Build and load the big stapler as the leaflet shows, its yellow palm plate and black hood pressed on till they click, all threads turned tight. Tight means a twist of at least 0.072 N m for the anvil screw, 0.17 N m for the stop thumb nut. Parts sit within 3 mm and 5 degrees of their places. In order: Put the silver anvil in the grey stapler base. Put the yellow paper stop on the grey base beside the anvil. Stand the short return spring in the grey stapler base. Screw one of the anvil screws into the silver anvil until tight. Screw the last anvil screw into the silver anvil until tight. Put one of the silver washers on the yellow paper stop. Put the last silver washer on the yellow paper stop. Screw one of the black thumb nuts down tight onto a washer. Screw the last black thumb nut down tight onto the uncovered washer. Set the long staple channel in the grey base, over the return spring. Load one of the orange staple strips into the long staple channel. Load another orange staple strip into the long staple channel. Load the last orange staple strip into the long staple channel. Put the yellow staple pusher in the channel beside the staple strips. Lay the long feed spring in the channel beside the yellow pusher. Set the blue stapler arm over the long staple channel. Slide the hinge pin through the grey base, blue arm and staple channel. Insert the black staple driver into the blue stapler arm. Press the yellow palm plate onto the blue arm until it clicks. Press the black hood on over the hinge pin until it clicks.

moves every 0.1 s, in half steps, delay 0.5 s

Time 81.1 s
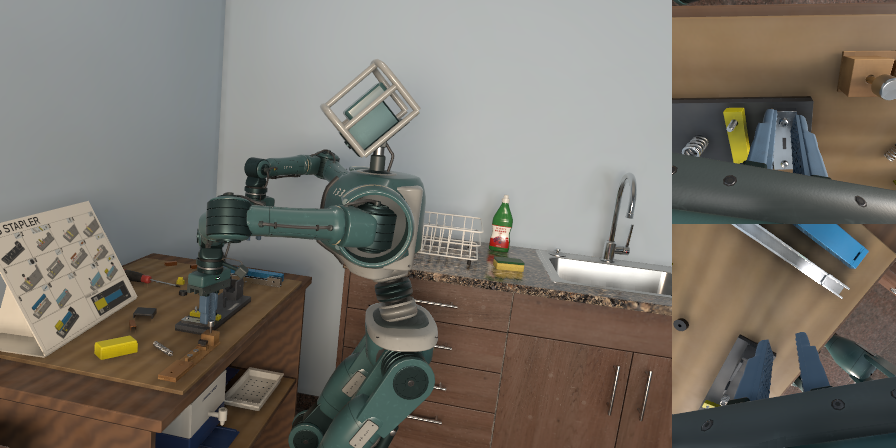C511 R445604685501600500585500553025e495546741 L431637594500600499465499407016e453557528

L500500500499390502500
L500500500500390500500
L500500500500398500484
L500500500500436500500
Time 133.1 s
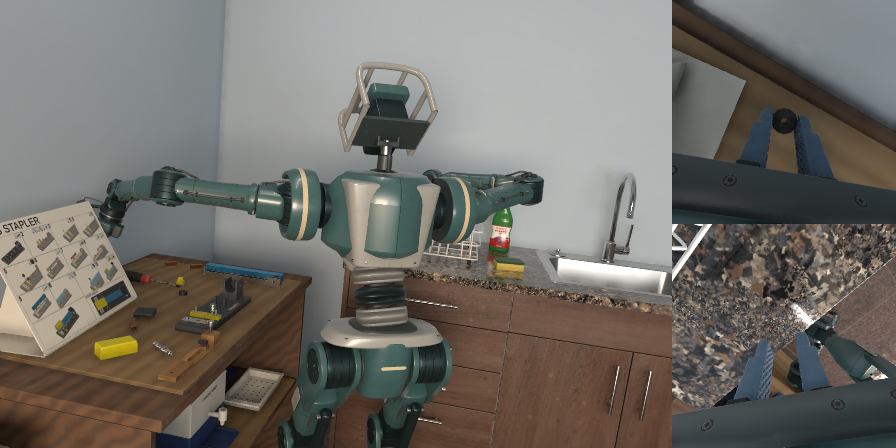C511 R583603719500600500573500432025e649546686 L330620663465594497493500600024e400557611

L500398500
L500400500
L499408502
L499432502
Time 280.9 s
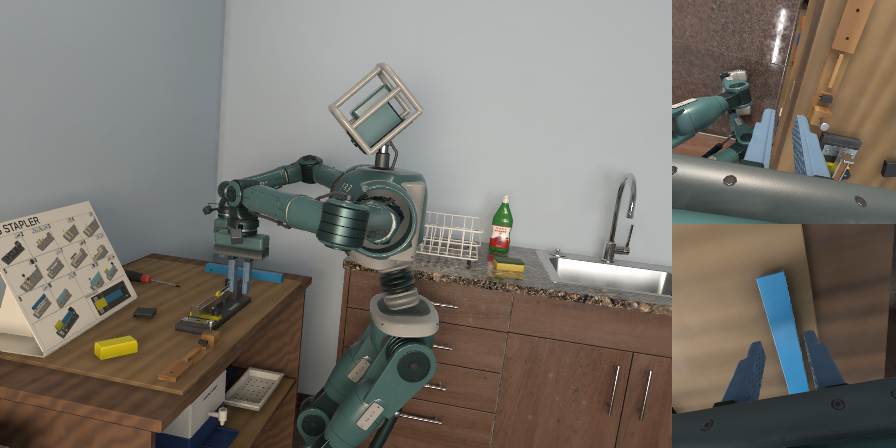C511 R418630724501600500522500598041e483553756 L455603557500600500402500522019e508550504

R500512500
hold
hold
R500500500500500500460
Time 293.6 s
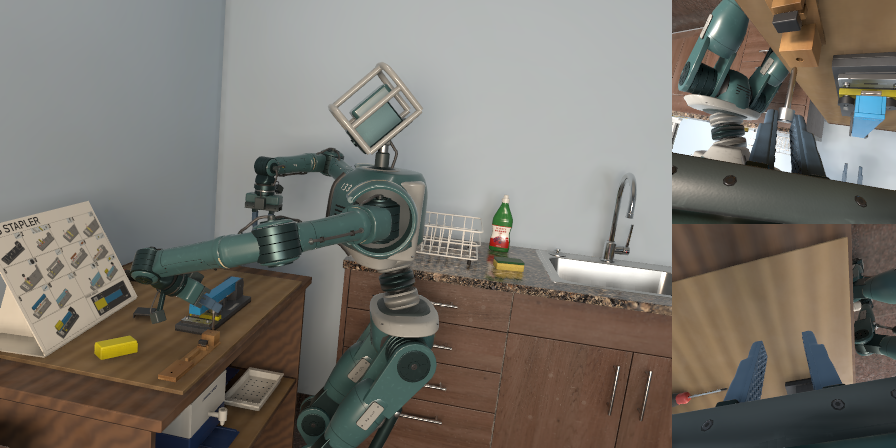C511 R449604707500600499598500478038e499545763 L441620575555558560427499568014e478564520

L504504501
hold
hold
B500501499
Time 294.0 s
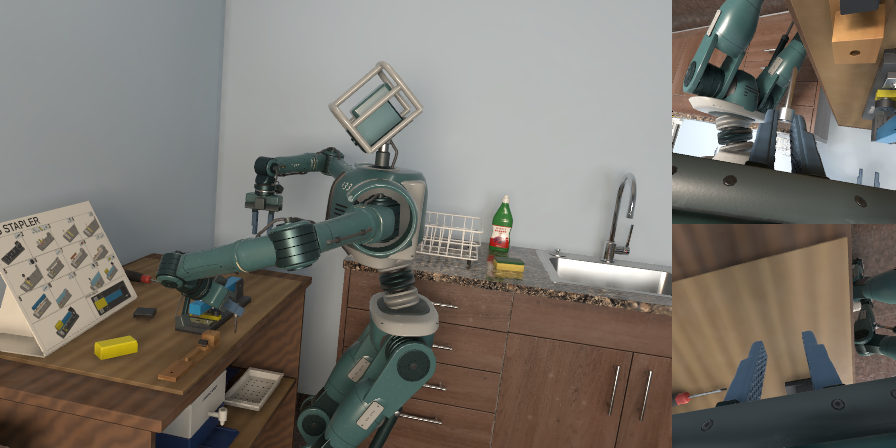C511 R449604707500600499598500478038e499545763 L454623576555558560427499568014e487564513

B498504492
B495509479
B492516465
B489522452
B487527442
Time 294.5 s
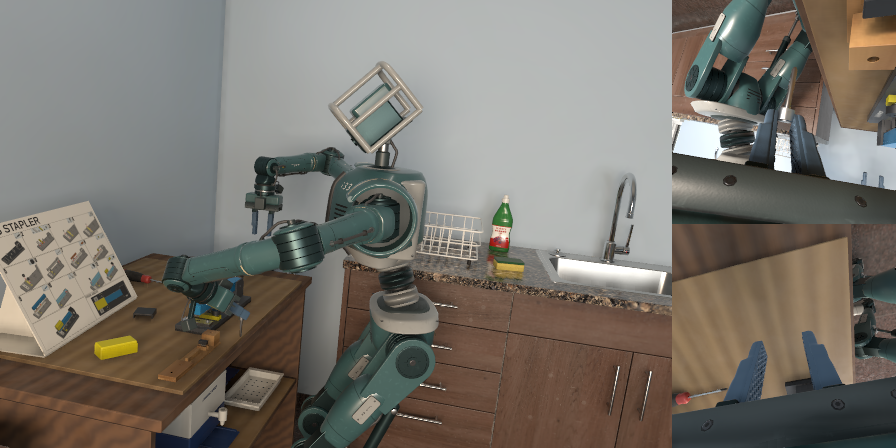C511 R449604707500600499598500478038e499545763 L456624576555558560427499568014e489564513

B486531434
B485533430
B485534428
B485533430
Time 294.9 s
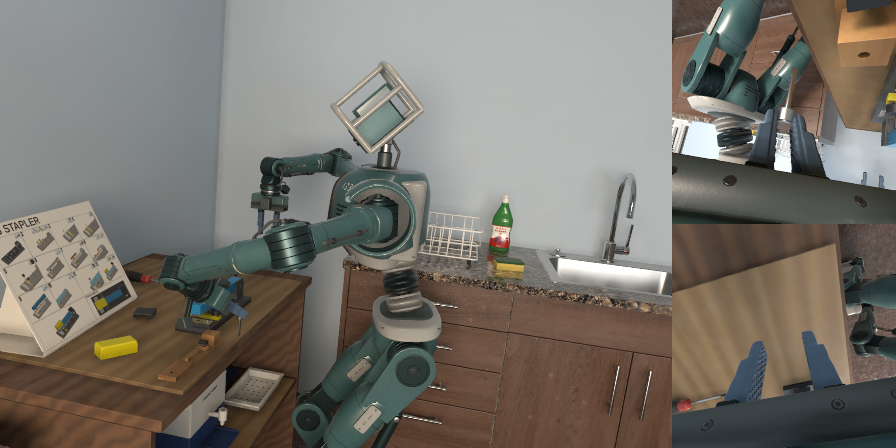C511 R456604709500600499596500472038e509545762 L455624578559558557431499572014e483564512

B486530435
B488526443
B490522453
B492516466
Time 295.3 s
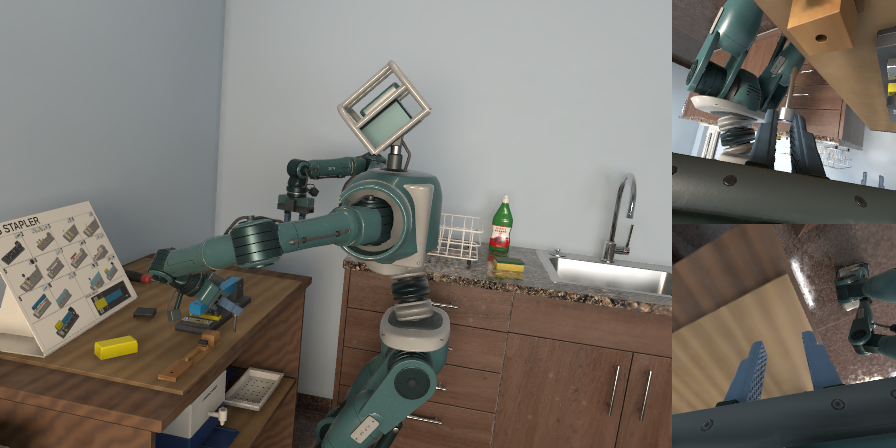C511 R478604710500600499589500454038e540545753 L451624582569558544446499584014e467564513

B496508481
hold
hold
hold
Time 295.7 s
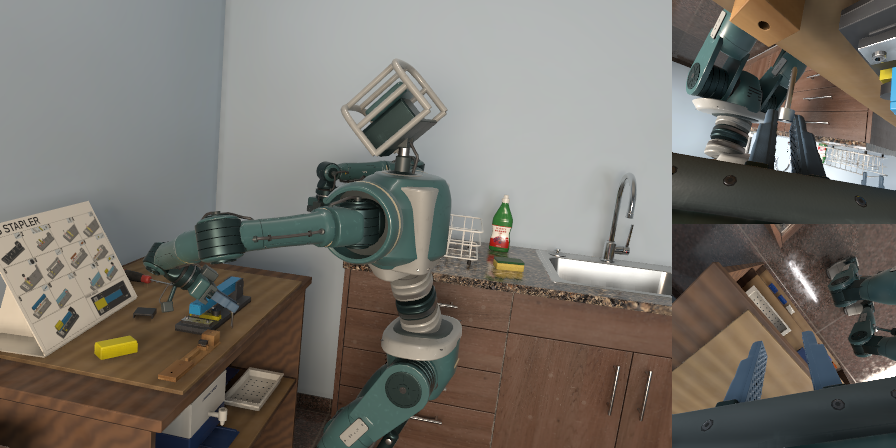C511 R500604708499600499578500438038e570545737 L449624587576558530464499593014e450564516

hold
hold
hold
L500490500
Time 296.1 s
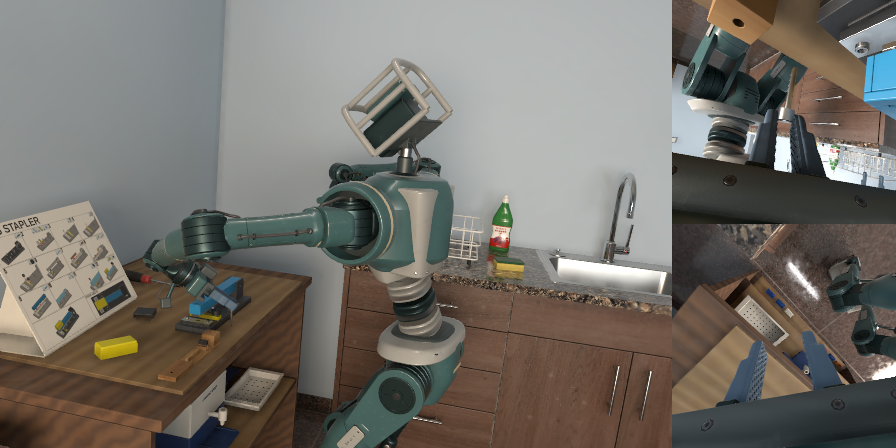C511 R507604706499600499574500432038e579545730 L448624590578558524470499596014e444564519

L502478501499500502500
L505470514496504512500
L509470531494510525500
L516484556489516546500
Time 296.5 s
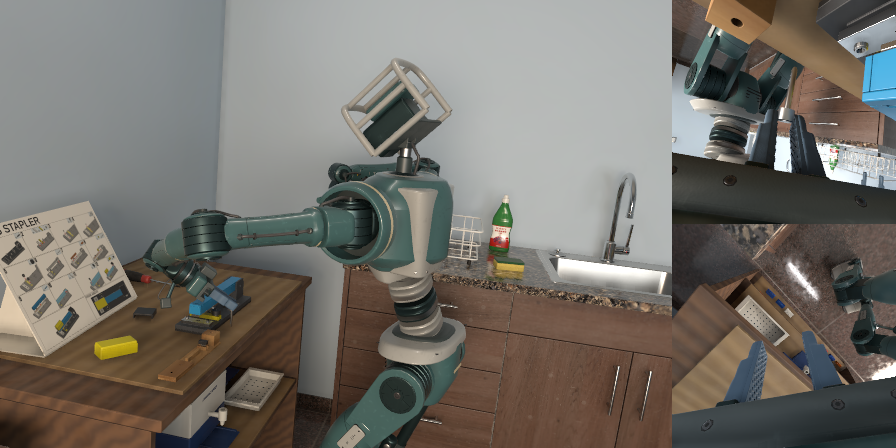C511 R507604706500600499574500432038e579545731 L448624590578558525470499595014e444564519

L519502576484520563500
L522514590486524574500e470446587
L520518596490526579500e472440613
L519516597495526583500
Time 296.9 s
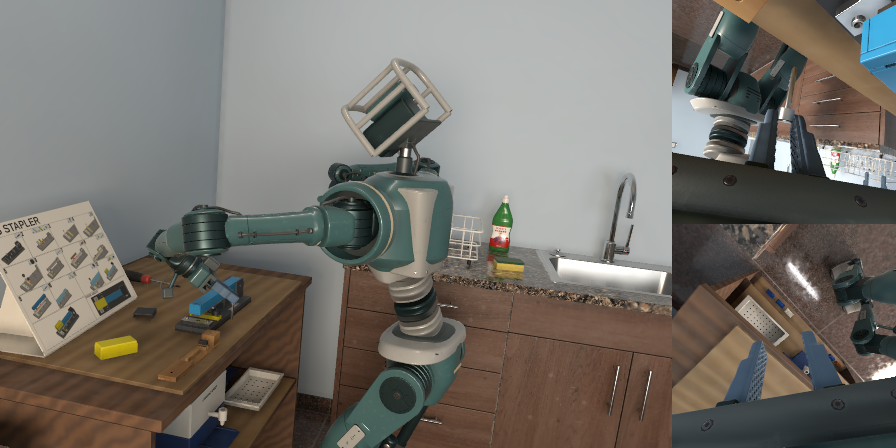C511 R507604706500600499574500432038e579545731 L449619592574563522472499596014e444562518

L519514600499526583500
L518512604505526582500
L517512603507526579500
L515518592508522570500
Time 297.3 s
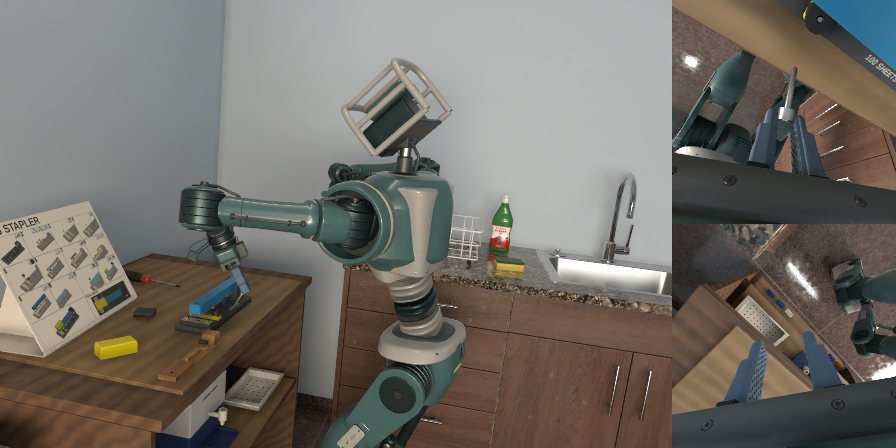C511 R507604706500600499574500432038e579545731 L453620609538593504489500599014e439553531

L512528575509518556500
L502536548507512535500
L491538526504506518500
L486526509503502507500
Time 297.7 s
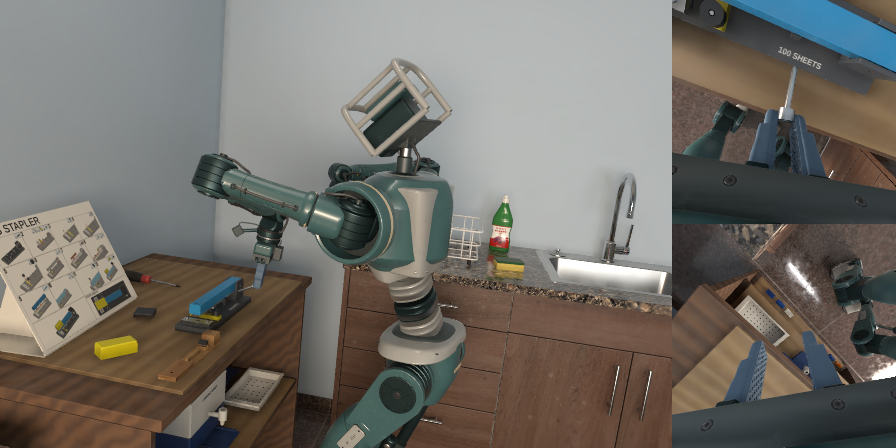C511 R507604706500600500574500432038e578545731 L457623632477597502510500600014e438541563

L488514503
L492504501
L497502500
hold
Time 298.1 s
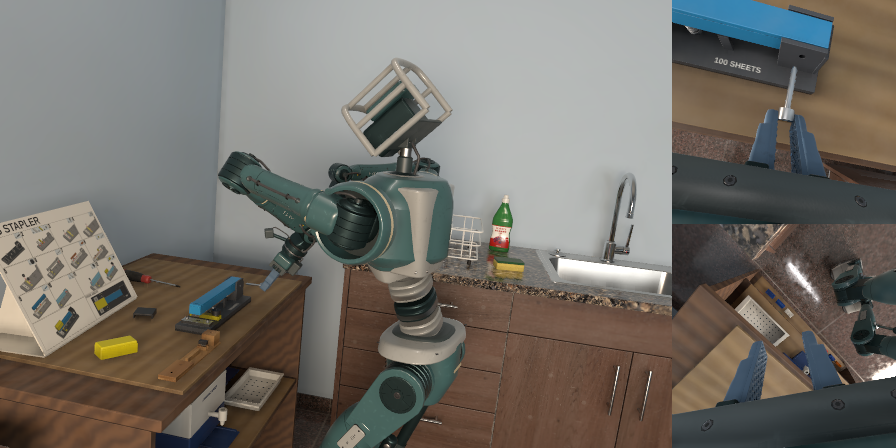C511 R507604706500600499574500432038e579545731 L459629646445583512522501598014e447541591

hold
L496498502
L494498505
L493498507
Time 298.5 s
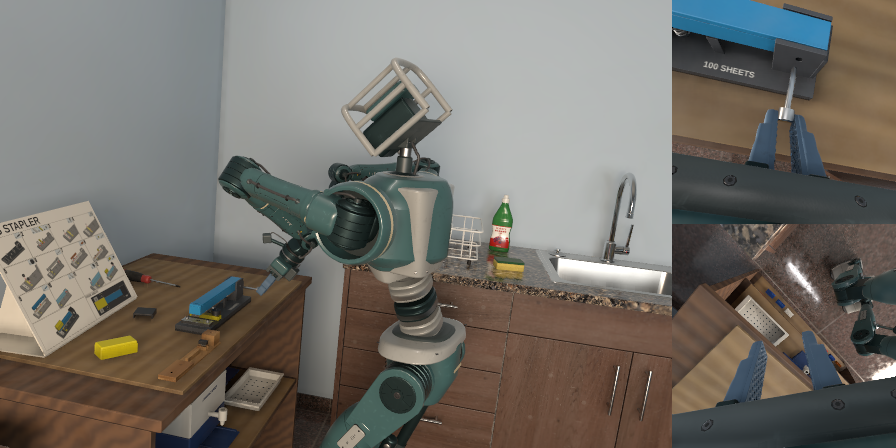C511 R507604706500600499574500432038e579545731 L456631647444582513522500598014e448544593

L491498506
L490500503
L489500502
L489500502
L486500502
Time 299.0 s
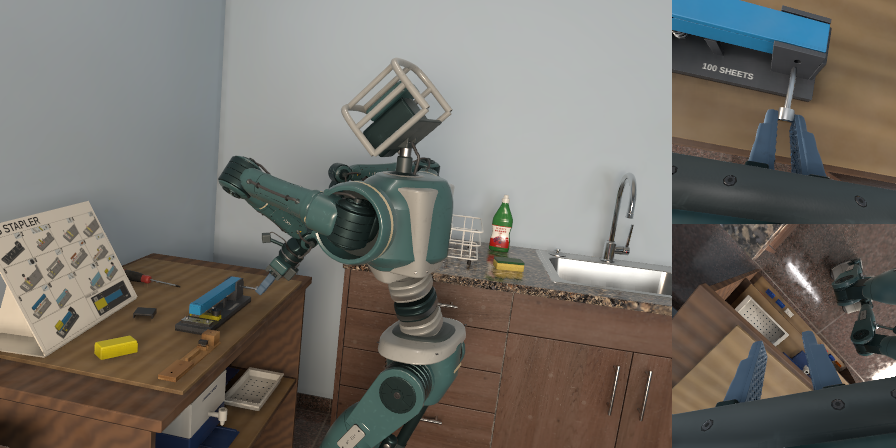C511 R507604706500600499574500432038e579545731 L456631648444582512522500598014e448544593

L488500503
L490500503
hold
hold
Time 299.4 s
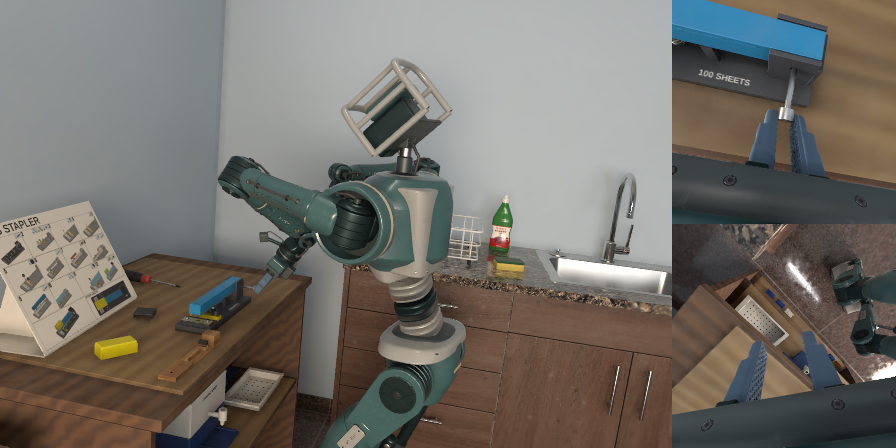C511 R507604706500600499574500432038e579545731 L454631648444582512522500598014e447544592

hold
L494500501
L486500502
L476500505
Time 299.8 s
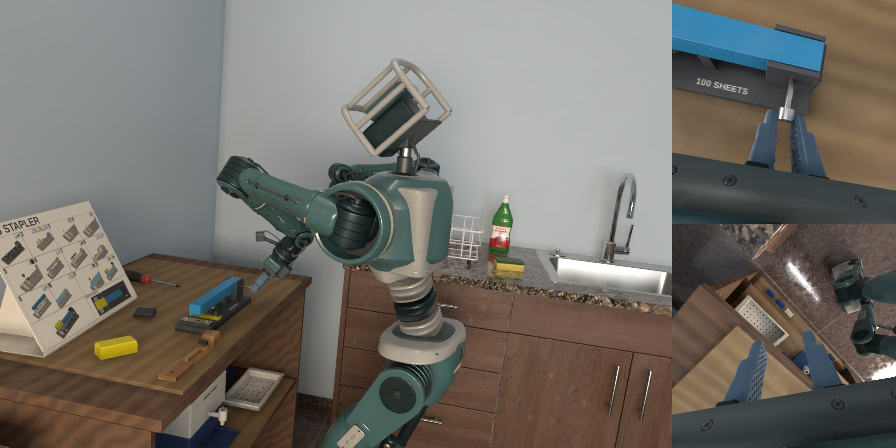C511 R507604706500600499574500432038e579545731 L451631649444582512522500598014e447544591

L474500506
L476500505
L482500504
L486500505
L490500503
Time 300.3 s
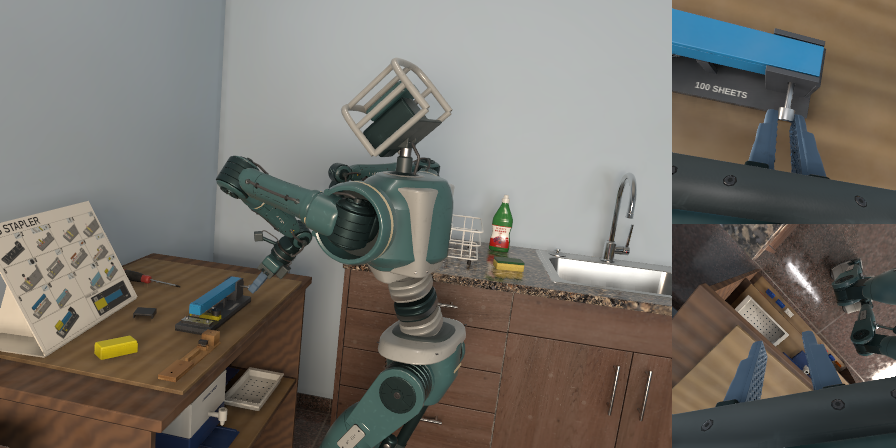C511 R507604706500600499574500432038e579545731 L450631649444582512522500598014e447544591

hold
hold
hold
L496502502502500501510
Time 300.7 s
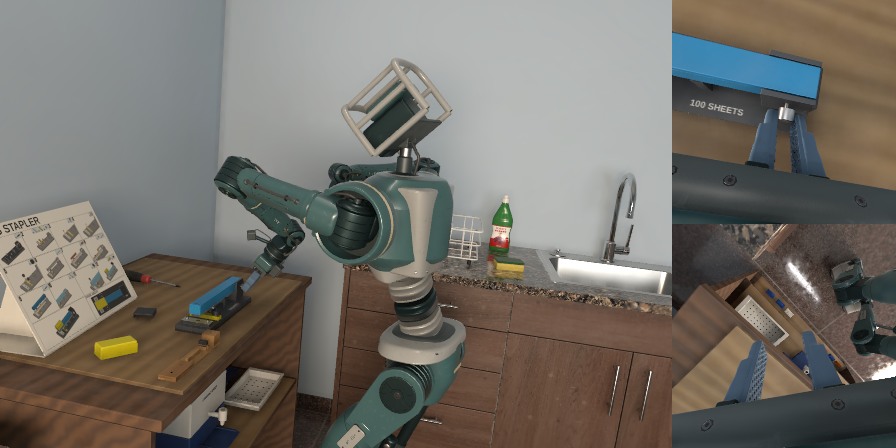C511 R507604706500600499574500432038e579545731 L445631650444582512522500598014e446544589

L496502502502500501509
hold
L500500500
L506496499
L515488496
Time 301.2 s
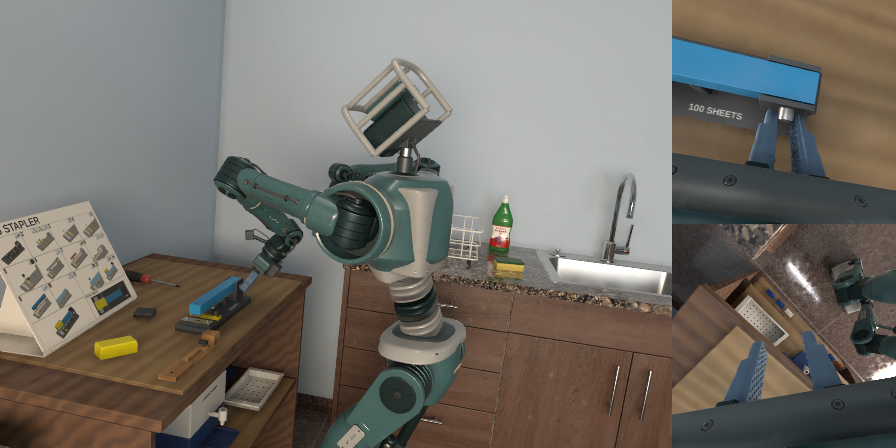C511 R507604706500600499574500432038e579545731 L444631651444582512522500598014e446544589

L517486497
L508492499
hold
hold
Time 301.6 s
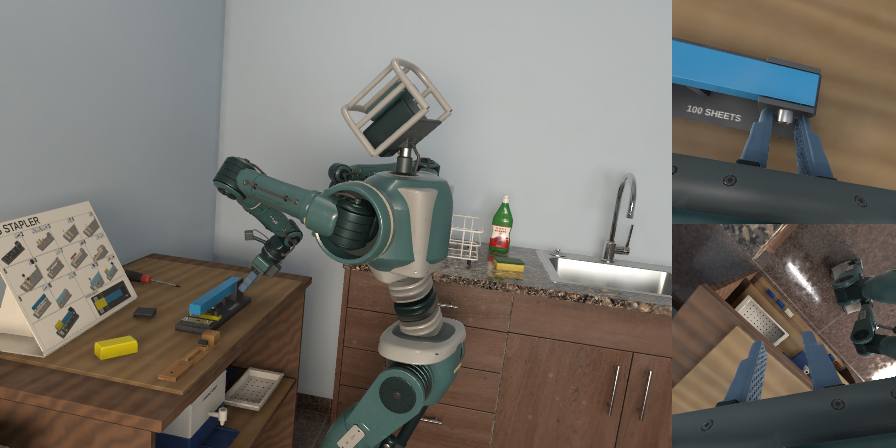C511 R507604706500600499574500432038e579545731 L443631651444582513522500598023e445544589

L500488497500498500500
L499476492498496499500
L495466472499486494500e498472479
L493464445498474489503
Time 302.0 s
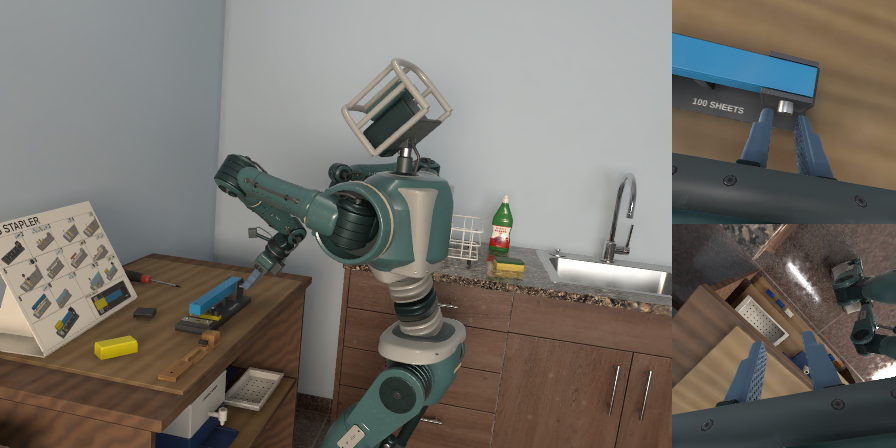C511 R507604706500600499574500432038e579545731 L446629650444582513522500598023e446543589

L487472412500456483500
L485486388501444478500
L484494375502438477500
L485500373503436475504
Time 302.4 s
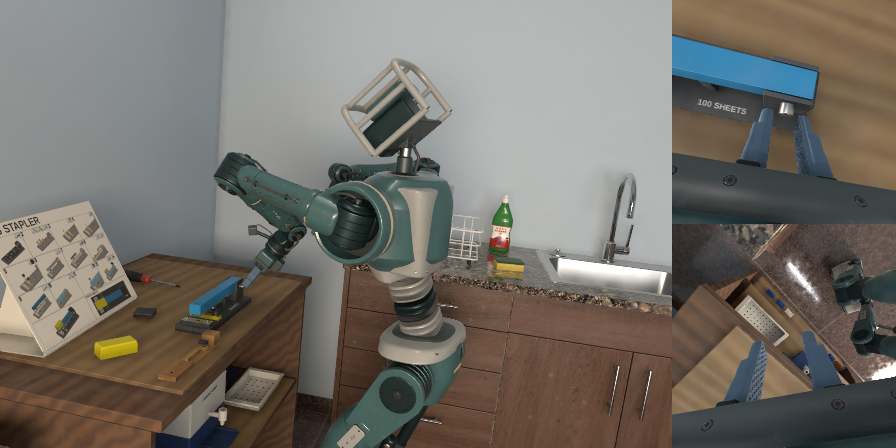C511 R507604706500600499574500432038e579545731 L446627649444582512520500598023e446541588

L485504373508434476500
L487506375512434477500e500510360
L487512377514436478500e514516355
L486518379516436482500e529528351
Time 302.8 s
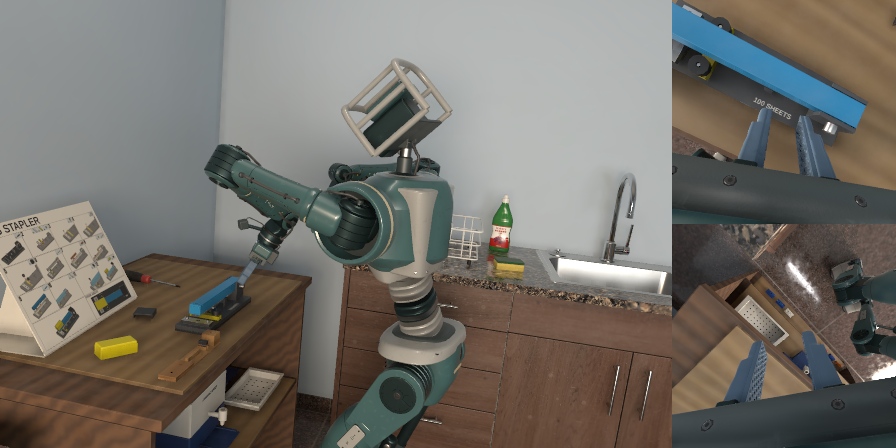C511 R507604706500600499574500432038e579545731 L444621632453588496490499600026e442537574

L484524385519436484500e546546348
L483526387519438487503e565564349
L485528395518444488500
L484528412516452492500
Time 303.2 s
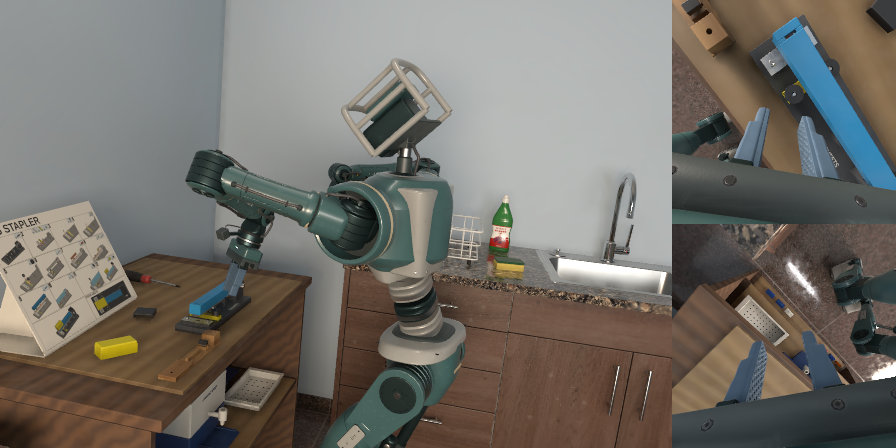C511 R507604706500600499574500432038e579545731 L441621604475596485445499583030e439538546

L489526443511466495500
L493520468506482499500
L498512486502492501500
hold
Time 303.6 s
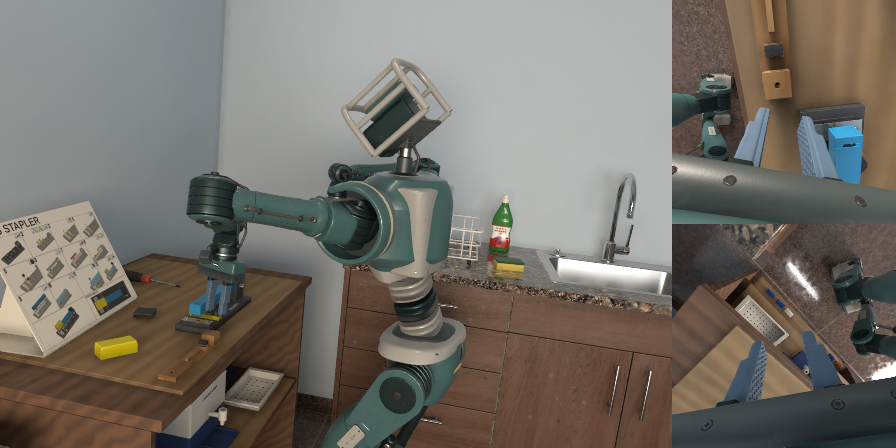C511 R507604706500600499574500432038e579545731 L437626578494599492412498548032e449548512

L500500500
hold
hold
hold
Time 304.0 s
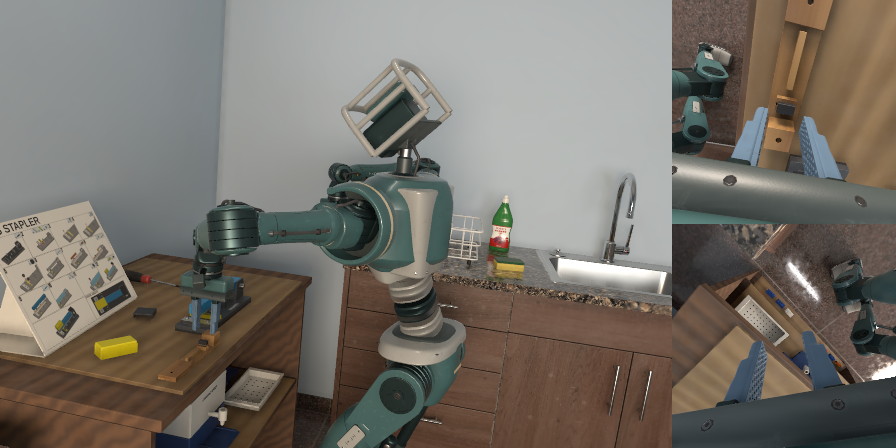C511 R507604706500600499574500432038e579545731 L435632564499600500403499523033e461556497

L499506502
L499514504
L499524504500500497500
L499528504
L499522502
L500514500
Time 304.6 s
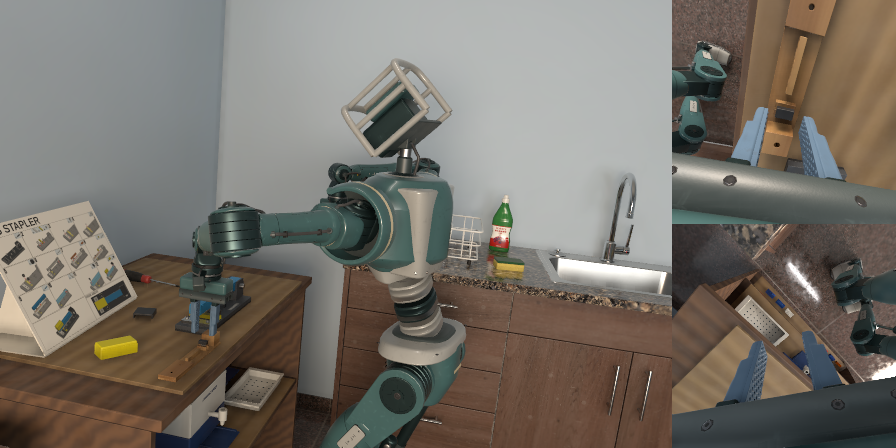C511 R507604706500600499574500432038e579545731 L435632564499600500402499522033e461556496

hold
L500502500
L500500500500500500467
hold
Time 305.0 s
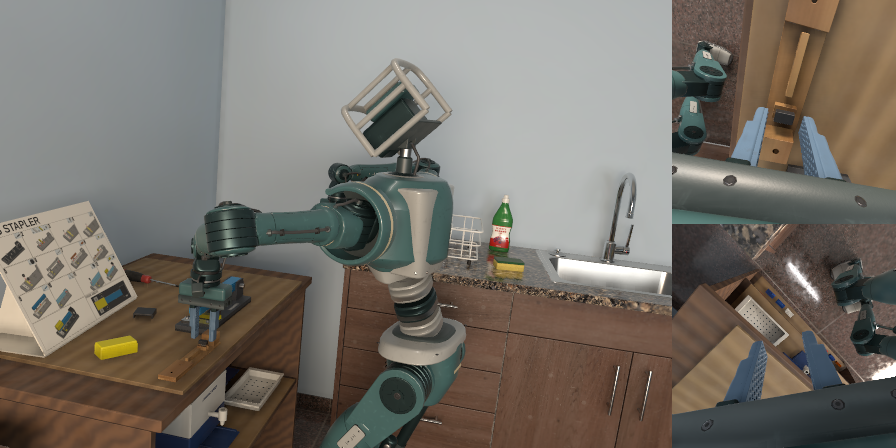C511 R507604706500600499574500432038e579545731 L435637564500600500402500522033e459556498

hold
hold
hold
hold
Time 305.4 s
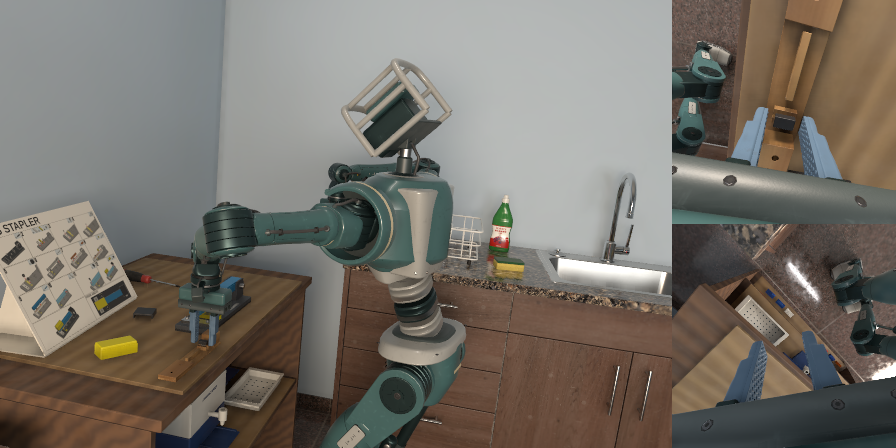C511 R507604706500600499574500432038e579545731 L435639564500600500402500522033e459557499

hold
hold
L499490502
L499478504
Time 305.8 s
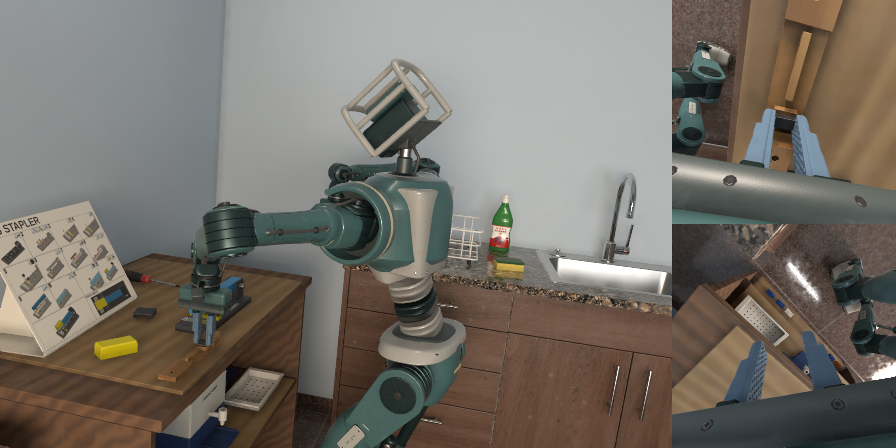C511 R507604706500600499574500432038e579545731 L435639564500600500402500522019e459557499

L494460515
L488446531
L481442550
L474442570500500500500
L469450581
L467460587502500501500
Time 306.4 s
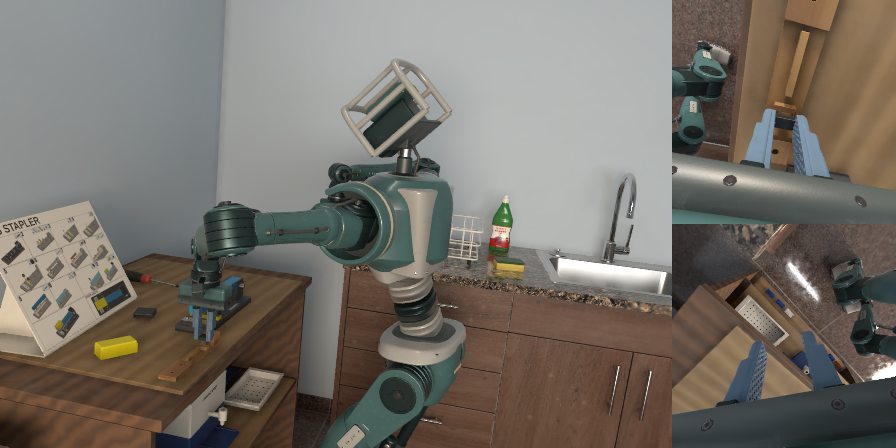C511 R507604706500600499574500432038e579545731 L435635565500600500402500522019e459556498

L472478576
L478496561
L486510537503500500500
L492514519
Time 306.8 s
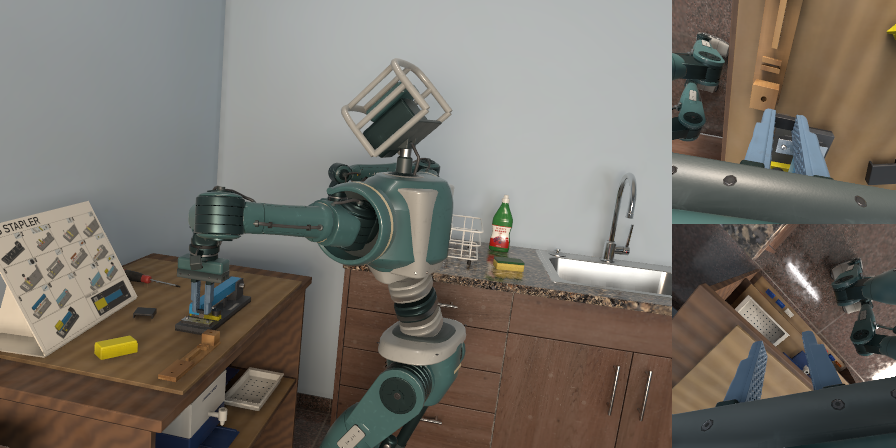C511 R507604706500600499574500432038e579545731 L430623578500600500402500522019e453551506

hold
L500502503
hold
L500500500
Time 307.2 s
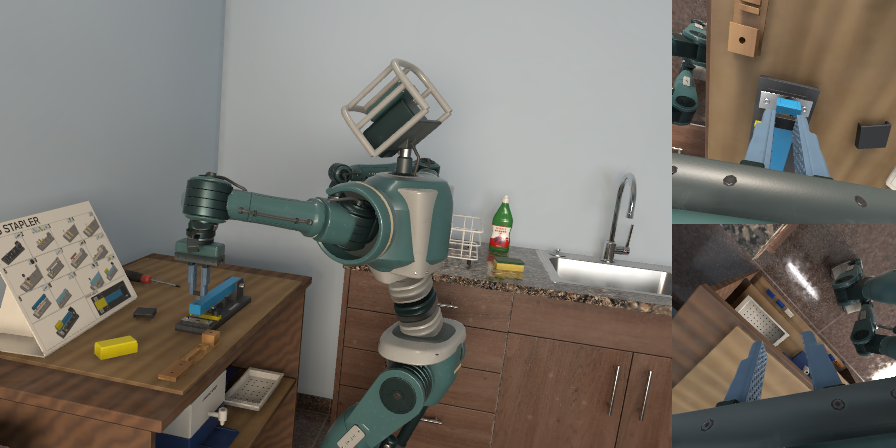C511 R507604706500600499574500432038e579545731 L424619593500600500402499522019e444547521

hold
L500506497
L501512496499500502500e500498500
L500514497e498496506
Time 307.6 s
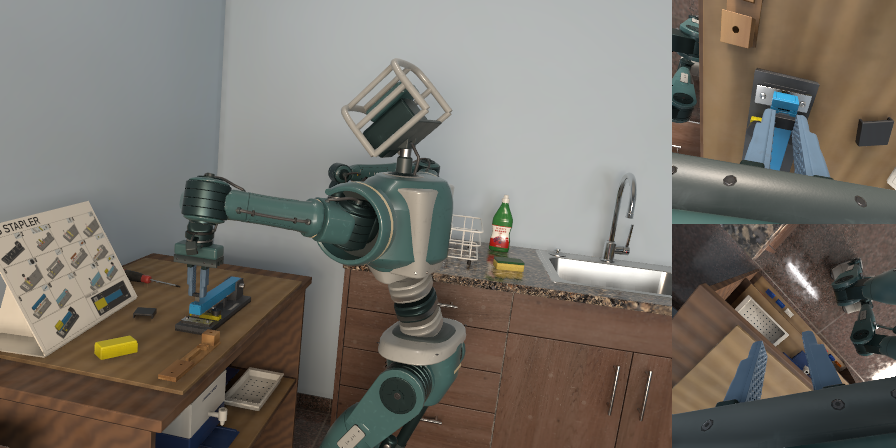C511 R507604706500600499574500432038e579545731 L424621594500600501402499522019e443548523

L500510500
hold
hold
hold
L500504500
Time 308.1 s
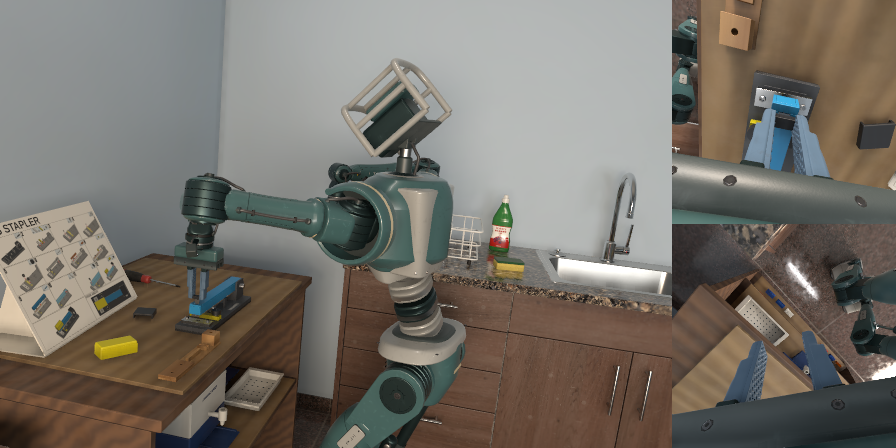C511 R507604706500600499574500432038e579545731 L424622594499600501402499522019e443548523

L500506500
L500508500
L500508500
hold
hold
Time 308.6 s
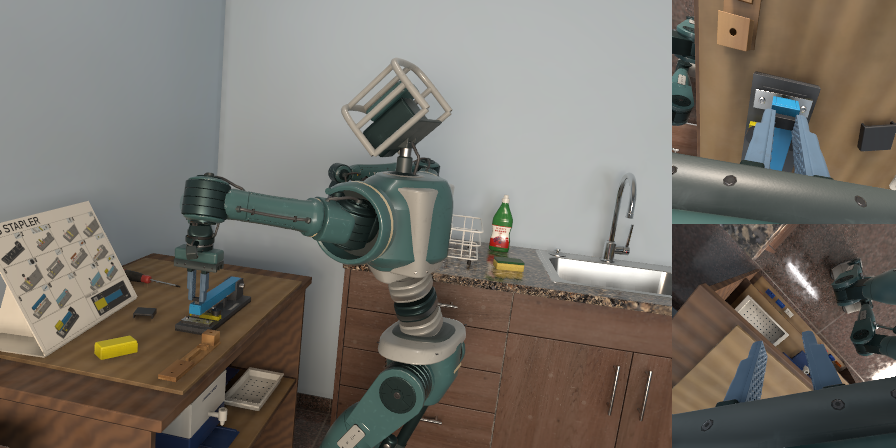C511 R507604706500600499574500432038e579545731 L424623594499600501402499522019e443548524

hold
L500500500500500500510
L500500500500500500508
hold
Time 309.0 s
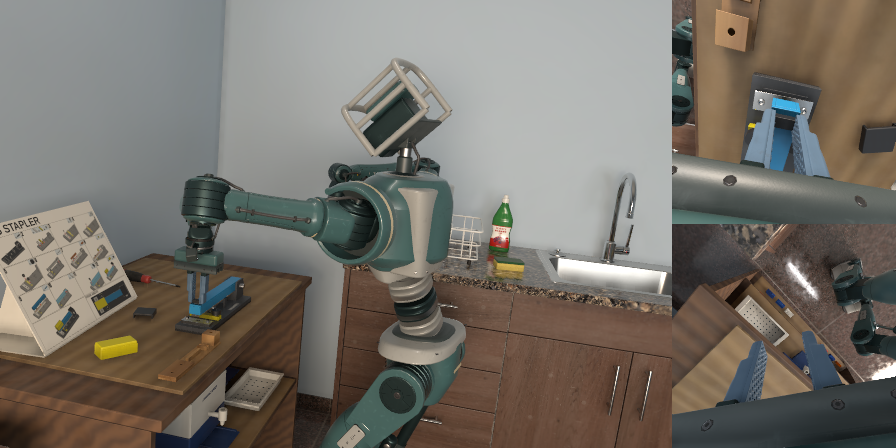C511 R507604706500600499574500432038e579545731 L424625594499600501402499522019e442548524

hold
hold
hold
L498490499
L495480494500502500504
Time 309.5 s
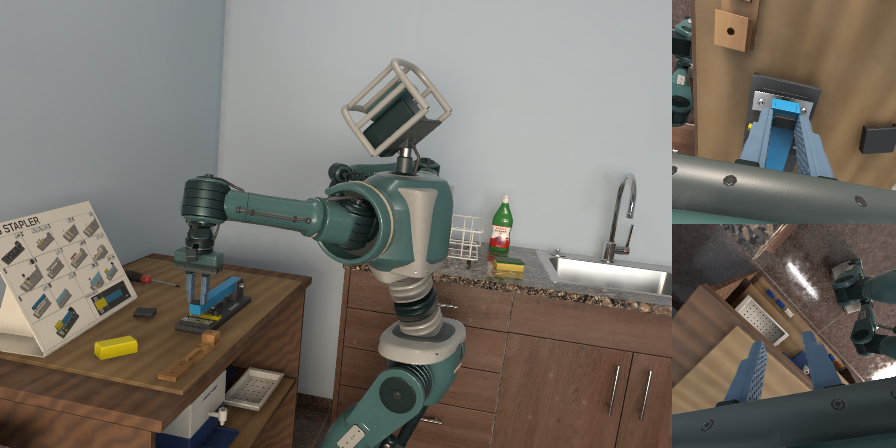C511 R507604706500600499574500432038e579545731 L424625594499600501402499522028e442548524

L482476480500508500500
L468476462500516500508
L452490443500526500500
L439506427498532499506
L429518417498534499500
